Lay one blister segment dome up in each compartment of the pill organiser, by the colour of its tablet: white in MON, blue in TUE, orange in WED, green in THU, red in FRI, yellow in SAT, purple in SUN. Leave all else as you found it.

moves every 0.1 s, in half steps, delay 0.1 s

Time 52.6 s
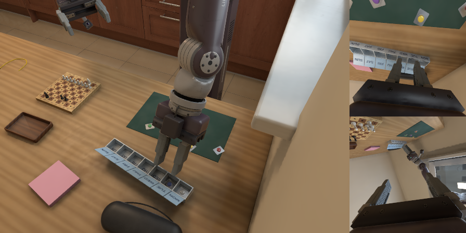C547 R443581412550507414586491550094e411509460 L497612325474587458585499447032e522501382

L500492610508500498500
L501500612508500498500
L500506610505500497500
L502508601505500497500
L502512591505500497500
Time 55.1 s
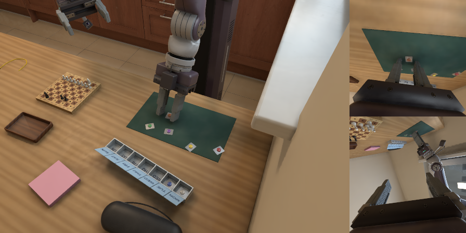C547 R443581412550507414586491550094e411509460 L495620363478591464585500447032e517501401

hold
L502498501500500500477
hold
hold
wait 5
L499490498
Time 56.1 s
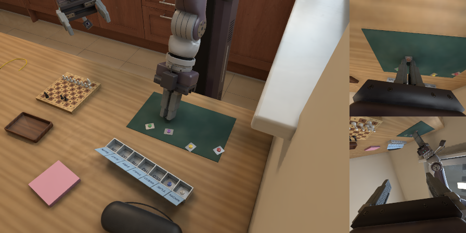C547 R443581412550507414586491550094e411509460 L496620363478591464585500447011e518501401

L500474492499504502500
L501462473499506502500
L498458447497508503500
L497468426497508503500e513486465
L497478410497510503500e509500450
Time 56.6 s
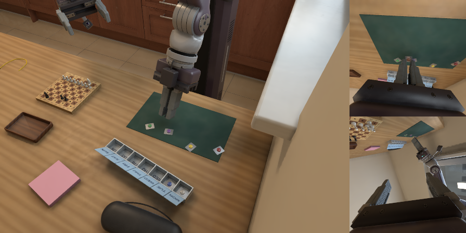C547 R443581412550507414586491550094e411509460 L495612352474590464582500442011e520496397

L495486404495510503500
L493494403495510503500
L487502406495510503500
R501498502 L485504415495510503500
L486506433495508503500
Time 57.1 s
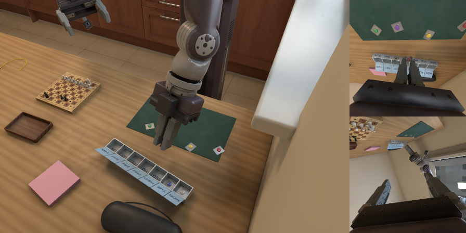C547 R443581412550507414586491550094e411509460 L493611328469588464576500435011e521500379

L488506454497506503500
L491502473
hold
L499498498
L500498500498500501500
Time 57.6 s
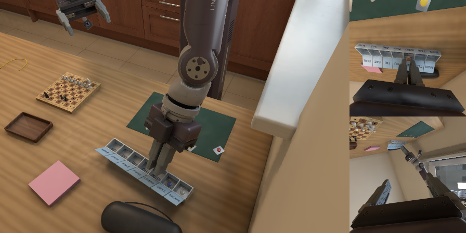C547 R443581412550507414586491550094e411509460 L491612319466587463574500433011e521504375

hold
hold
L498508501
L495516497
L495514497
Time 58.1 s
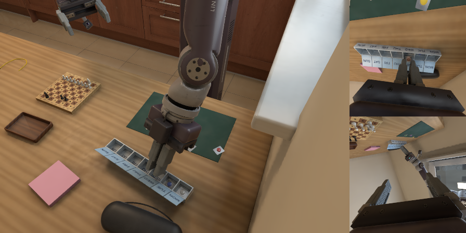C547 R443581412550507414586491550094e411509460 L490614318466587463574500432011e520506375

L500508500500500500506
L501502502
hold
hold
hold
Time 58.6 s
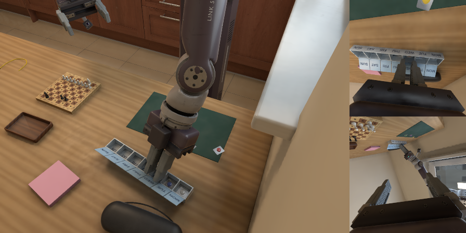C547 R443581412550507414586491550094e411509460 L490616318466587463574500433017e520507375

hold
L498488517500508500500
L495476536499514498515
L491476560501522498500
L487480582503530497500
L485488599503534497500
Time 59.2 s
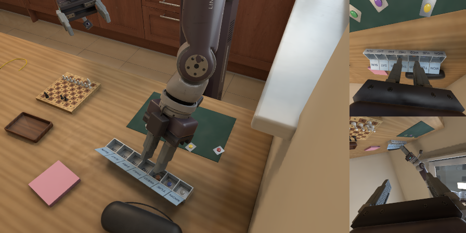C547 R443581412550507414586491550094e411509460 L488612329462587469562499422032e520500378

L483496606503536495500
L486504601503534497500
L487510590503532497500
L491514569503524497500
L494514547504516499500
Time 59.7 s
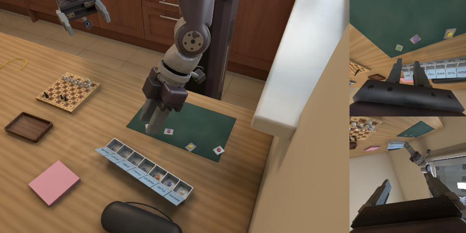C547 R443581412550507414586491550094e411509460 L484613353459589482537499407032e517496385

L498508525502510499500
hold
hold
L496510501
L492524500
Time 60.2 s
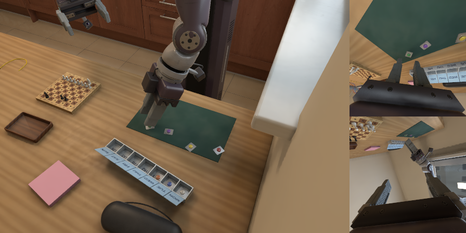C547 R443581412550507414586491550094e411509460 L483615356458590485533500406032e516498385

L493524498
L496516499
L498508501
L501504502
hold
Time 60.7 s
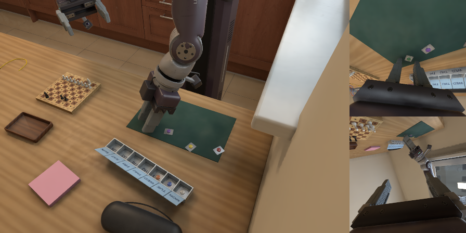C547 R443581412550507414586491550094e411509460 L482620355458590485533500406032e515502384

hold
hold
L501498502500498500477
hold
hold
hold
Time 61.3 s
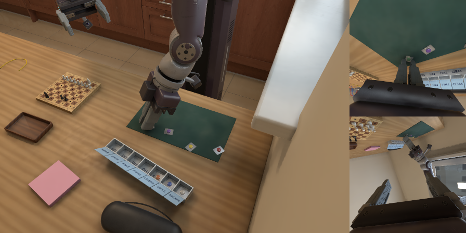C547 R443581412550507414586491550094e411509460 L482620355458590485534500406011e514502384

L502492499501498502500
L503480497501492502500
L504468484498484501500
L506462467498478501500
L510466452499474502500
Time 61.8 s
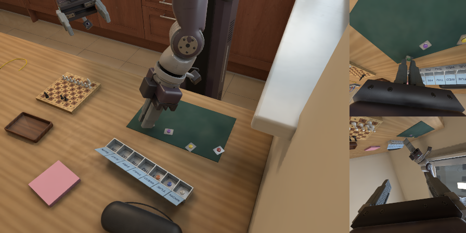C547 R443581412550507414586491550094e411509460 L482614351459589480544500410011e515497385

L512476437497470503500
L510486429497468503500
L509494425499466502500
L506498428497468503500
L501504435497472503500
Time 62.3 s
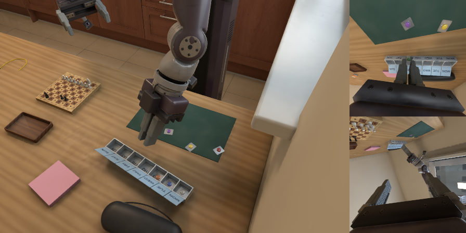C547 R443581412550507414586491550094e411509460 L485611331465587466571500429011e517499381

L499506449496476501500
L495504464498482501500
L495502481498490501500
L498500492
hold
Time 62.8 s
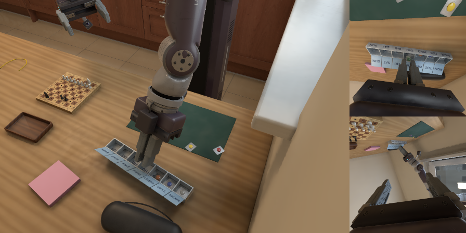C547 R443581412550507414586491550094e411509460 L484613323469587461578500437011e515503379

hold
hold
L500508500
L497518497
L498516499
L498506501500500500506
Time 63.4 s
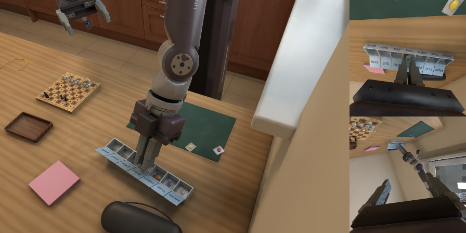C547 R443581412550507414586491550094e411509460 L483615323469587461578500437011e515506379

L501502502
hold
hold
hold
hold
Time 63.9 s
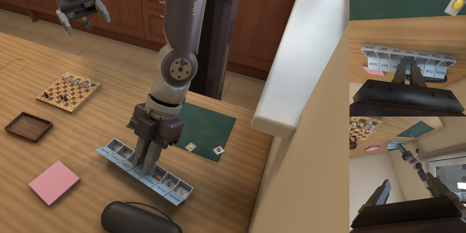C547 R443581412550507414586491550094e411509460 L483616323469587461578500437017e515506378

L514488507500496500500
L530480513500492500515
L551478520502486499500
L569480525502482499500
L582486528504480499500
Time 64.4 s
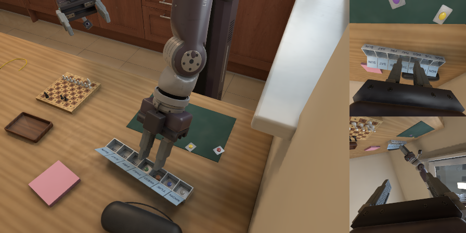C547 R443581412550507414586491550094e411509460 L494612326473587459584500445032e520501382

L591494530503478497500
Re499500498 L593500531503478497500e547494529
L591502531503478497500
L584506529503480497500
L573510526503482497500
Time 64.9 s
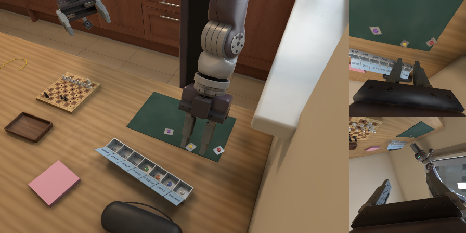C547 R443581412550507414586491550094e411508460 L518612334482588457593500463032e533498389

L557514520503486497500
L536510511502490499500
L519506507
L507500504499498498500
hold
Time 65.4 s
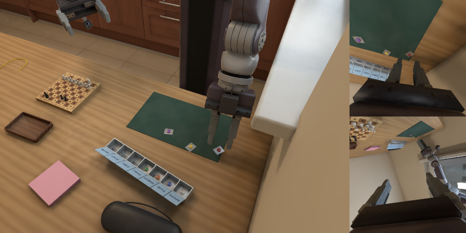C547 R443581412550507414586491550094e411509460 L527614337486589457595501470032e537500390

hold
L497510497
L498524492
L498524494
L499516498
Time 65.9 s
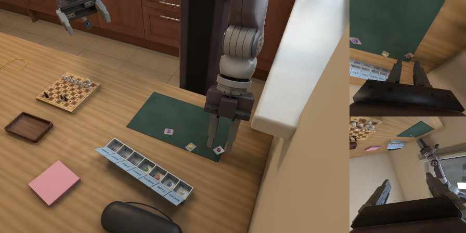C547 R443581412550507414586491550094e411509460 L526618335487589457595500470032e537504389

L501508502
L501504502
hold
hold
hold
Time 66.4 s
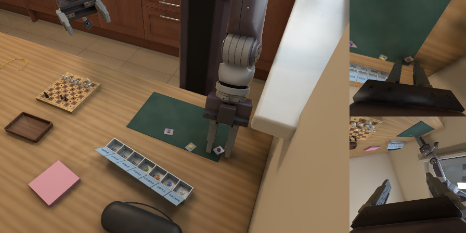C547 R443581412550507414586491550094e411509460 L526620335487589457596500470032e537505389

L501498502500500500477
hold
hold
hold
L499490502500504500500
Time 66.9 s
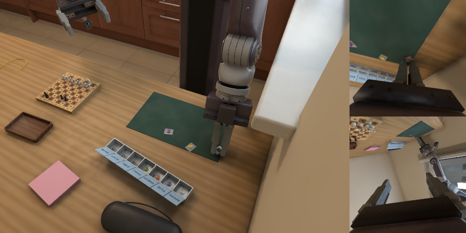C547 R443581412550507414586491550094e411509460 L526620335487589457596500470010e537505389

L495478503501510502500
L480470501499516502500
L461466500498524501500
L444468500498530501500
L432474502499534502500
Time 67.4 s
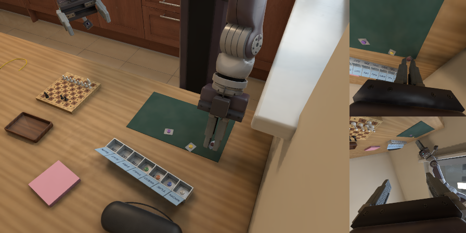C547 R443581412550507414586491550094e411509460 L518613335479589459589500454010e534498386

L426482501499536502500
L423488500499538502500
L425494497499538502500
L425496497499536502500
L424498495499536502500
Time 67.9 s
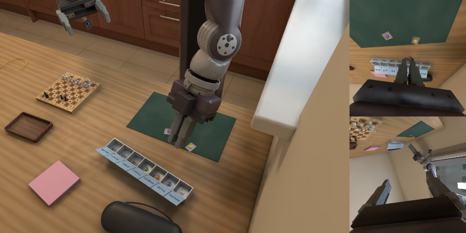C547 R443581412550507414586491550094e411509460 L497610334465588468568500426010e525497381

L424502494499536504500
L429504490499536504500
L439506487499532502500
L451506486499526502500
L466506488499518502500
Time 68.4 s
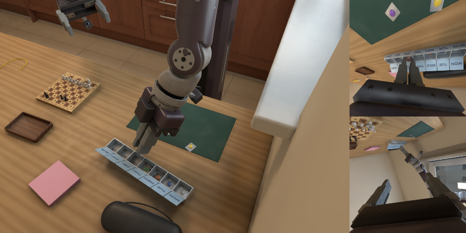C547 R443581412550507414586491550094e411509460 L479612330455587480542500409010e518502377

L481504493498510501500
L493500496498504501500
hold
hold
L500508500
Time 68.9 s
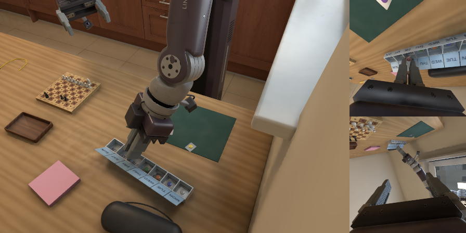C547 R443581412550507414586491550094e411509460 L477612329454587481537500407010e517505376

L497516497
L498516499
L500508500500500500507
L500502500
hold
